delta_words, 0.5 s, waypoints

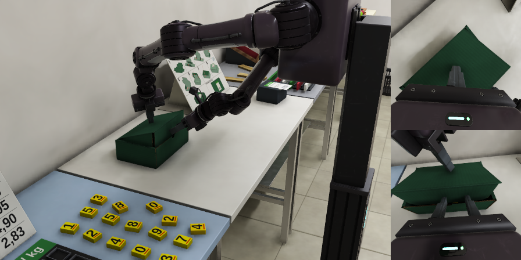R -69 684 1536, -73 59 35, 44 0 90, 44. L -166 662 1569, 3 93 37, 95 -14 27, 0. Base. Camera 783, 0 41 91, 100 0 0

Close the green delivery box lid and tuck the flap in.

R right 36 up 36 away 11 tipaway 0 L right 7 down 23 near 4 tipaway 0 open 1 B500500500
